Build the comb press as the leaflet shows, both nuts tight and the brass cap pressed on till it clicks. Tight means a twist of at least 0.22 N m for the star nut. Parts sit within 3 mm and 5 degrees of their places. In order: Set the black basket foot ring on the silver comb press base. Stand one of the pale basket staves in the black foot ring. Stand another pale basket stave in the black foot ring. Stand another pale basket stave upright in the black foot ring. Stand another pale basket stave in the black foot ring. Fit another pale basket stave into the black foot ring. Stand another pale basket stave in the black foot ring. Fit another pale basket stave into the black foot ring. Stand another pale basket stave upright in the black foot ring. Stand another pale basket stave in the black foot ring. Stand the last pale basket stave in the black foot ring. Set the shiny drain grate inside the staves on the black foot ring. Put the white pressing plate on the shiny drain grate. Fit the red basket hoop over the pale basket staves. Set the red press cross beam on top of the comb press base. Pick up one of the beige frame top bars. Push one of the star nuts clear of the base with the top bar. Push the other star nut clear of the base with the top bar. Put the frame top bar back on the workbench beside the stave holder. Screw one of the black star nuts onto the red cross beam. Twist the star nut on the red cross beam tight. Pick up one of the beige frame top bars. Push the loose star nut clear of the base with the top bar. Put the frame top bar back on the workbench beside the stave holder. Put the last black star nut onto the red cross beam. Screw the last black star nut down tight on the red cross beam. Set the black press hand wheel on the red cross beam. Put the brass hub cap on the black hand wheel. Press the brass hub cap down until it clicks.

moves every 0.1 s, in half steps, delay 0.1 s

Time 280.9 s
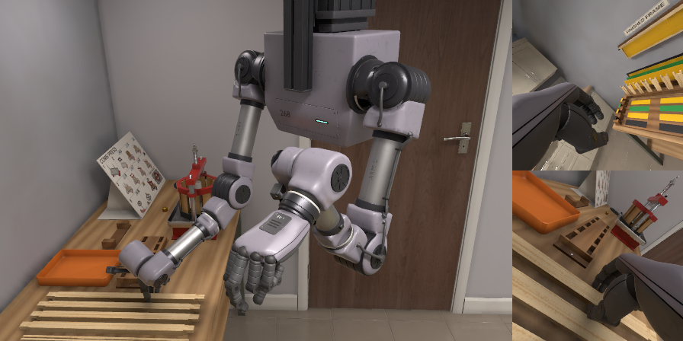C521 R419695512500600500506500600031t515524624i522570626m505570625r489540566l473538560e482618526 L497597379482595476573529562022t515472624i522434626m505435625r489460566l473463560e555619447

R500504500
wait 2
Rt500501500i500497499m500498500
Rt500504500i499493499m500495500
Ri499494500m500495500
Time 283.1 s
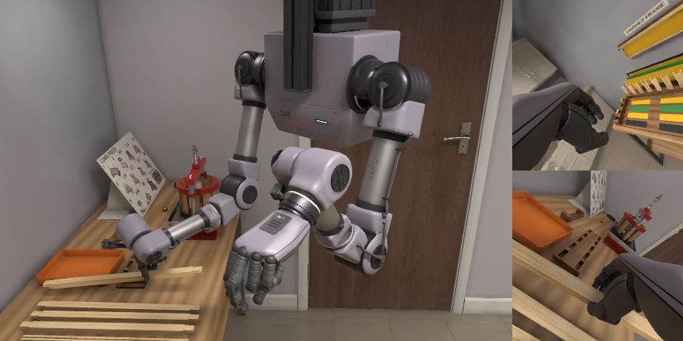C521 R419674512499600499506501600019t514529624i522563625m505563625r488541557l473539553e487619529 L497597379482596476573529562022t515472624i522434626m505435625r489460566l473463560e555619447

R500500500
hold
B499500499
B493501495
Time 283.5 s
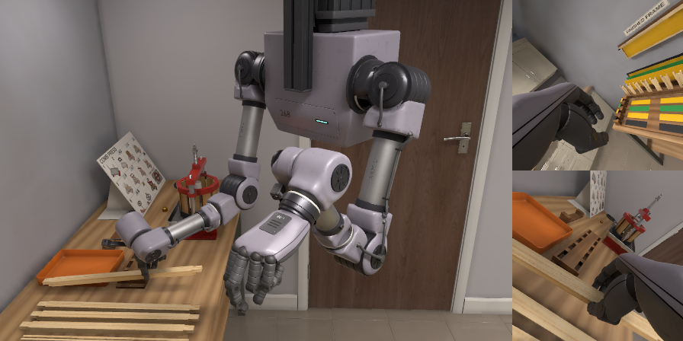C521 R419674512499600499506501600019t514529624i522563625m505563625r488542556l472540551e487619529 L497597379482595476573529562022t515472624i522434626m505435625r489460566l473463560e555619447

B481504488
B467507479
B455510470
B446513463
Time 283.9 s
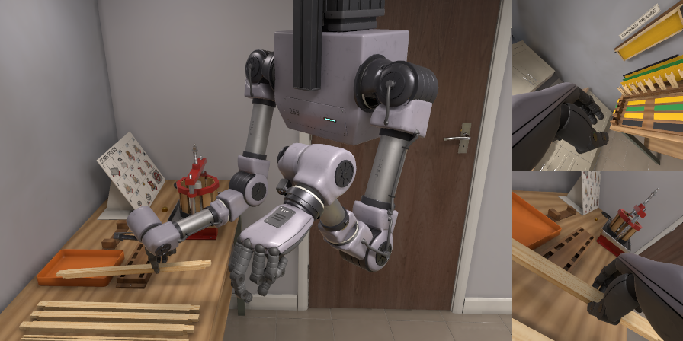C521 R427674522499600499510501599019t514529624i522563625m505563625r488542556l472540551e494619534 L499597386481596477575529559022t515472624i522434626m505435625r489460566l473463560e559619450

B440514460
B438515458
R500500500502500501500 B438515458
B445513463
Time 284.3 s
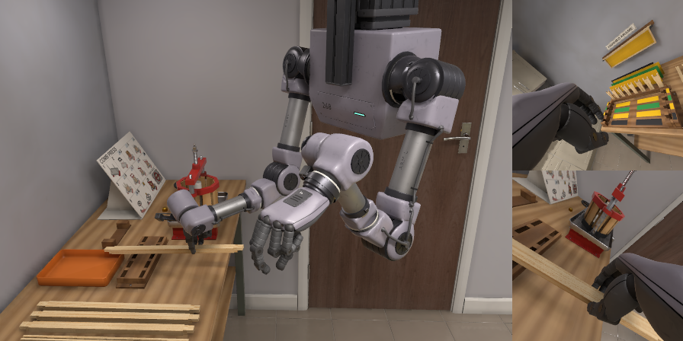C521 R452674548499600499522501598019t514529624i522563625m505563625r488542556l472540551e519619551 L508597404479596479582529550022t515472624i522434626m505435625r489460566l473463560e573619460

B452511468
B463508475
B475505482
Rt505529488i499484494r500501500l500501499 B489502492
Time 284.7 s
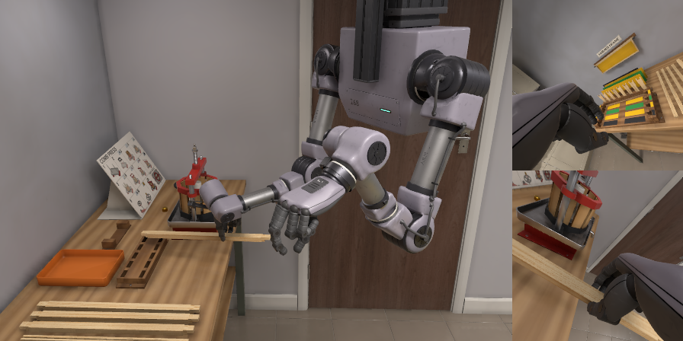C521 R473674565499600500530501595019t514529624i522563625m505563625r488542556l472540551e541619563 L516597417477596481586529542022t515472624i522434626m505435625r489460566l473463560e587619467

hold
hold
R500500500
hold
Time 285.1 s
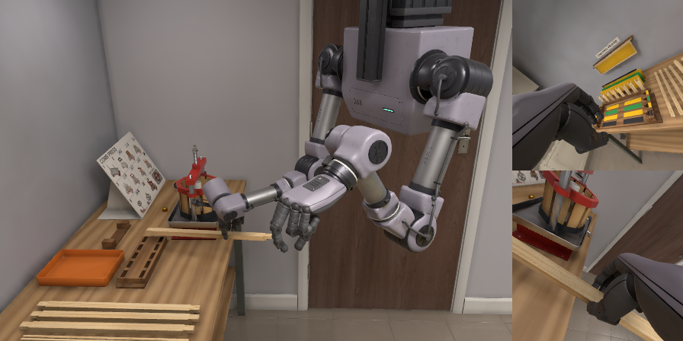C521 R474674566499600500531501595019t515529624i522563625m505563625r488543556l472541550e544619565 L515597418477595481586529542022t515472624i522434626m505435625r489460566l473463560e589619468

hold
hold
R513502510499496502500
R529504522495492504500
R554510541489486504500
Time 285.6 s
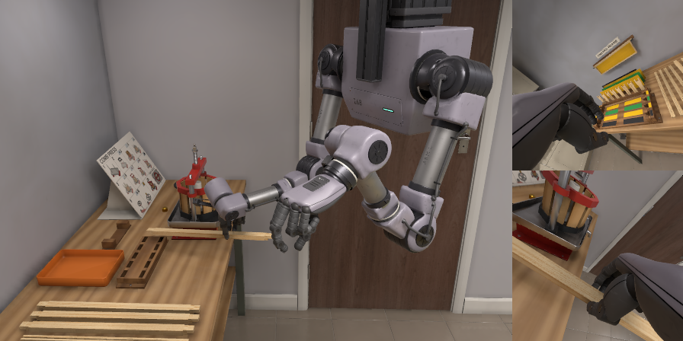C521 R475674567498600499529502596019t515529624i522563625m505563625r488543556l472541550e545620565 L515597418477595481586529542022t515472624i522434626m505435625r489460566l473463560e589619468

R569512557484480508500
R582512567483478510500
R587508568482478511500
R586504565484482511500
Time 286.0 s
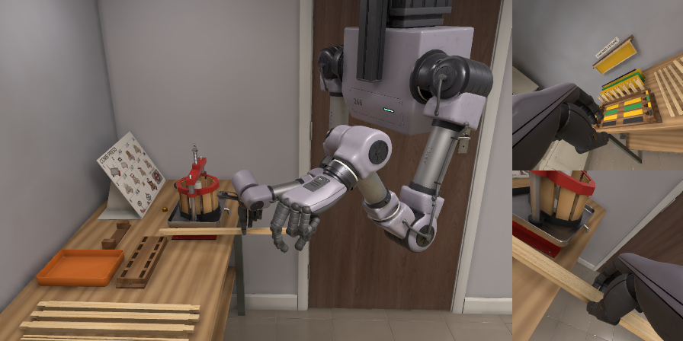C521 R488677577494599489517512598019t516529624i522563625m505563625r488543556l472541550e565624578 L516597418477596482586529542022t515472624i522434626m505435625r489460566l473463560e589619468

R586500565492486511500
R585496564497490510500
R586494562503494510500
R585492564506496509500
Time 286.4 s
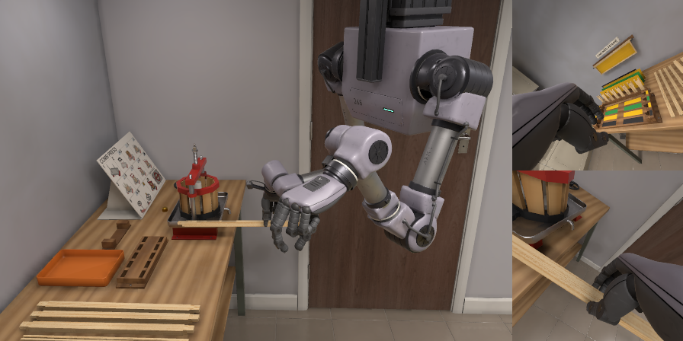C521 R509676592488597480504520598019t516529624i522563625m505563624r488543556l472541550e590619595 L516597418477596482586529542022t515472624i522434626m505435625r489460566l473463560e589619468

R582492564510496507500
R585492567511496506500
R582496564510496503500
R583506563511494498500
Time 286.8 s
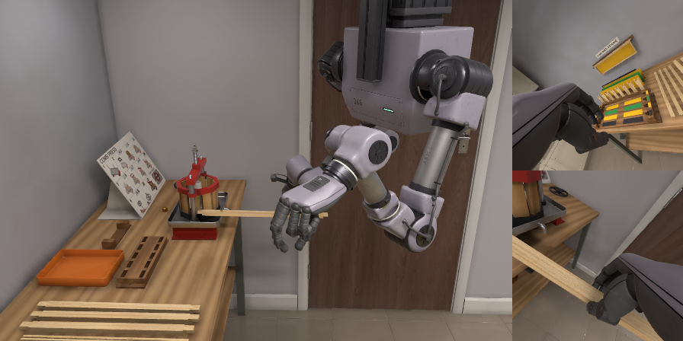C521 R526675606484598486501514599019t516529624i522563625m505563624r488543556l472541550e609608606 L516597418477596482586529542022t515472624i522434626m505435625r489460566l473463560e589619468

R579514562511492496500
R574528561508494493500
R565540564507496490500t503529489i499483494m500488495
R547552563510500490500
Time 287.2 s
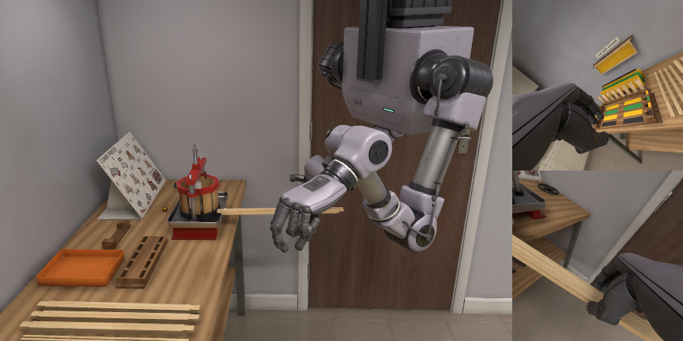C521 R543679619488599492496508600019t516529624i522563625m505563624r488543556l472541550e620596616 L516597418477596482586529542022t515472624i522434626m505435625r489460566l473463560e589619468

R533558563511502488500
R515546549509504492500
R503532535506504495500
R501516516504502498500
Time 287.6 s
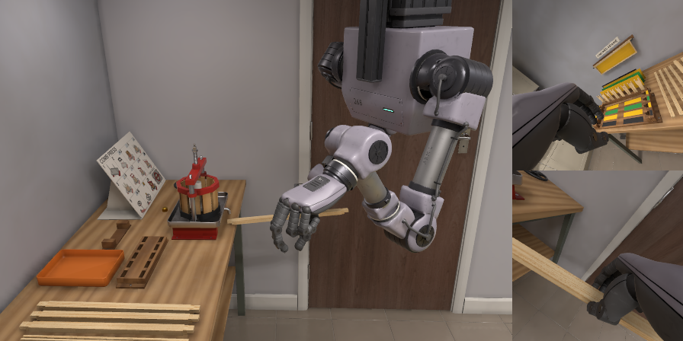C521 R549690631495600499498501600019t515529624i522563625m505563625r488543556l472541550e617594623 L516597418477596481586529542022t515472624i522434626m505435625r489460566l473463560e589619468

hold
R500500500
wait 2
R500508500502498504500
R502518501504498508500
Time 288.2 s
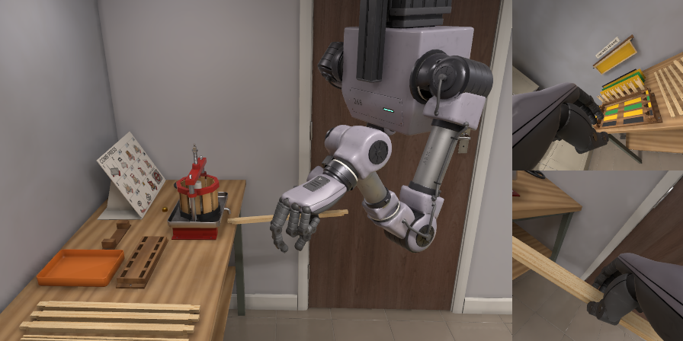C521 R549691632495600500499500600019t515529624i522563625m505563625r488543556l472541550e615595623 L516597418477595481586529542022t515472624i522434626m505435625r489460566l473463560e589619468

R503514500502498507500
hold
hold
R490500500
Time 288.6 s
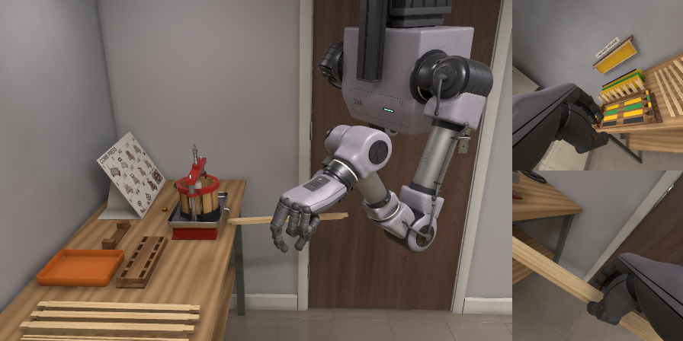C521 R549694632491600501497498600019t515529624i522563625m505563625r488543556l472541550e616596622 L516597418477595481586529542022t515472624i522434626m505435625r489460566l473463560e589619468

R478500499499500502500
R461500498
R451500498
R444500498
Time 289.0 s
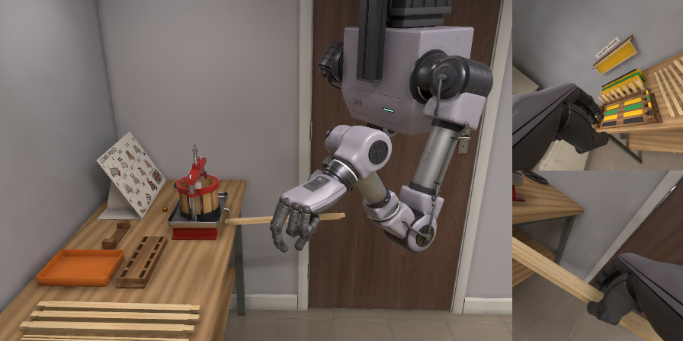C521 R546694632491600501497499600019t515529624i522563625m505563625r488543556l472541550e613598622 L516597418477595481586529542022t515472624i522434626m505435625r489460566l473463560e589619468

R444498498
R444498501
R443500499502500501500
R446500499
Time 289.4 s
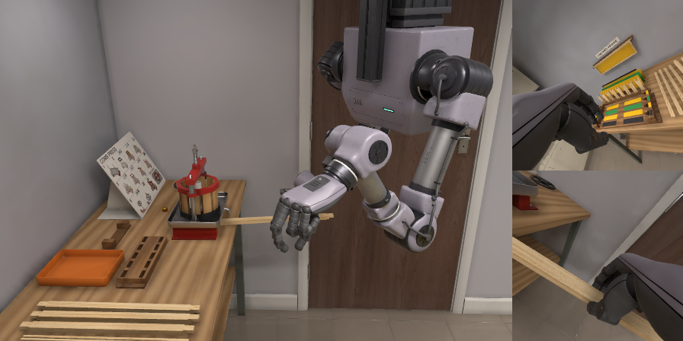C521 R534694632491600501497499600019t515529624i522563625m505563625r488543556l472541550e605603624 L516597418477595481586529542022t515472624i522434626m505435625r489460566l473463560e589619468

R445500496
R446498499
R443498499
R443500499
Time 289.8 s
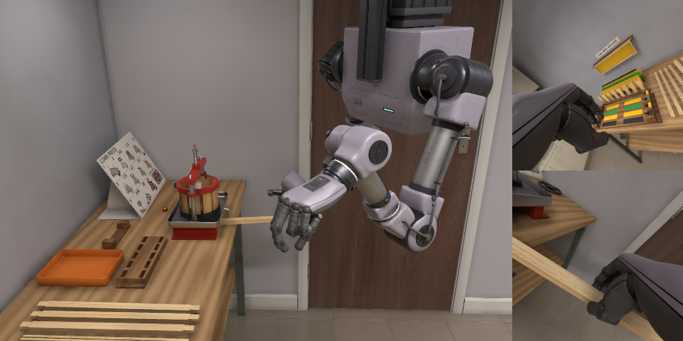C521 R521694631490600501497498600019t515529624i522563625m505563625r488543556l472541550e596607624 L516597418477595481586529542022t515472624i522434626m505435625r489460566l473463560e589619468

R443500499
R444498498
R446498499
R446500499
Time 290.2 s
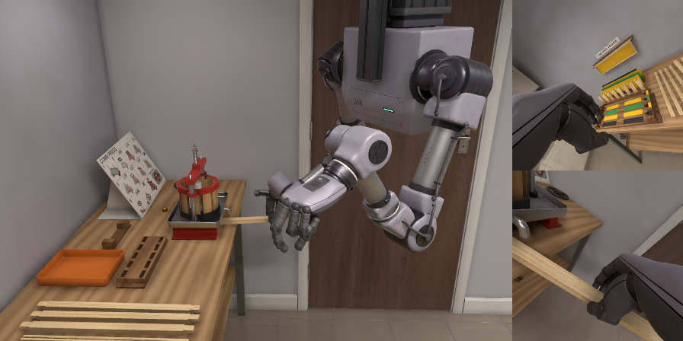C521 R510694631491600501497498600019t515529624i522563625m505563625r488543556l472541550e587611624 L516597418477595481586529542022t515472624i522434626m505435625r489460566l473463560e589619468

R444500498
R444498498
R444498498
R450500500
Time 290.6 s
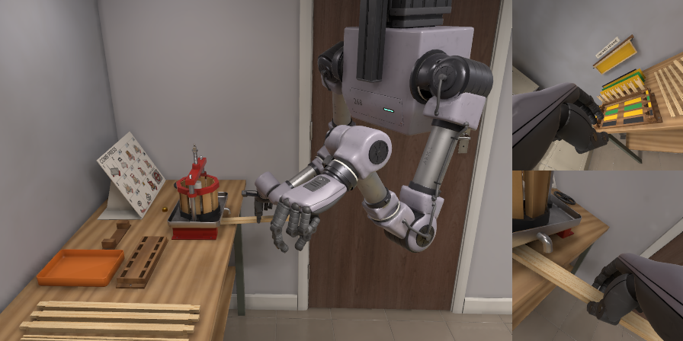C521 R498694631490600501497498600019t515529624i522563625m505563625r488543556l472541550e577614622 L516597418477595481586529542022t515472624i522434626m505435625r489460566l473463560e589619468

R456500499
R463498499
R468498499
R476500499
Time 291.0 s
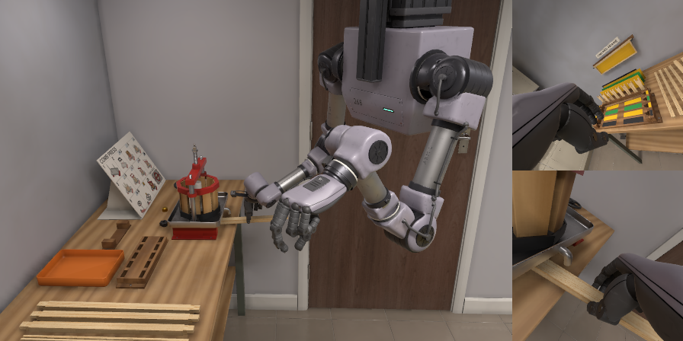C521 R488694631491600501497498600019t515529624i522563625m505563625r488543556l472541550e569616620 L516597418477595481586529542022t515472624i522434626m505435625r489460566l473463560e589619468

R483500500
hold
hold
hold
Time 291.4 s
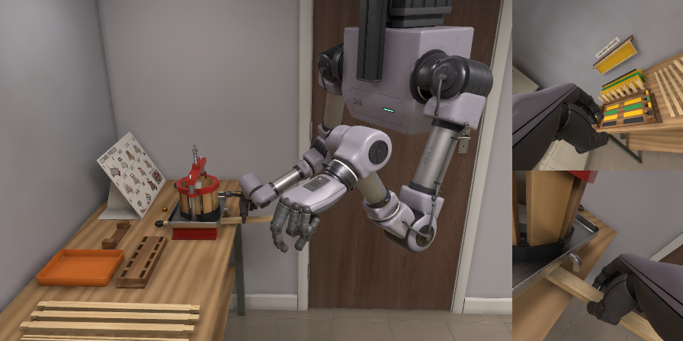C521 R484694631491600501497498600019t515529624i522563625m505563625r488543556l472541550e565617618 L516597418477595481586529542022t515472624i522434626m505435625r489460566l473463560e589619468

R514500501
R534500501
R566500502
R586500502
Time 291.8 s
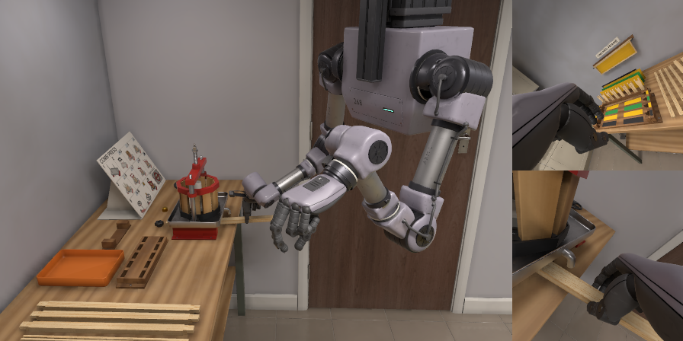C521 R487694631490600502497498600019t515529624i522563625m505563625r488543556l472541550e568616619 L516597418477595481586529542022t515472624i522434626m505435625r489460566l473463560e589619468

R600500503
R602500502
R602500502
R604500501
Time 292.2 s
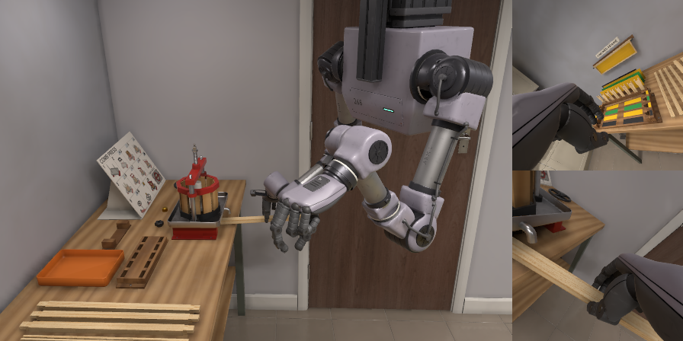C521 R510693631490600502497498600019t515529624i522563625m505563625r488543556l472541550e585612623 L516597418477596482586529542022t515472624i522434626m505435625r489460566l473463560e589619468

R606498502
R603498503
R602498502
R600498500500502500500
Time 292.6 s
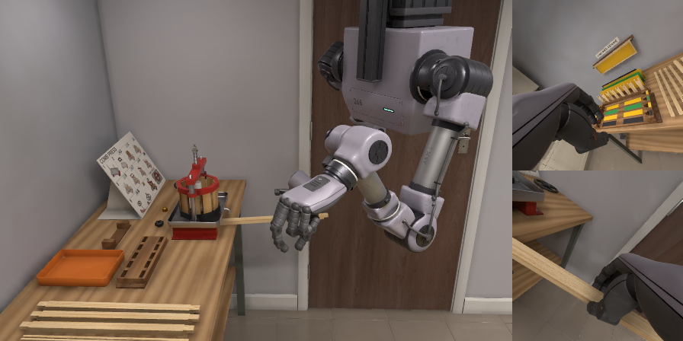C521 R529693632490600502497498600019t515529624i522563625m505563625r488543556l472541550e602604624 L516597418477596482586529542022t515472624i522434626m505435625r489460566l473463560e589619468

R587498498500508500500
R566498495500516500500
R534500491499518502500
R514502491500514500500
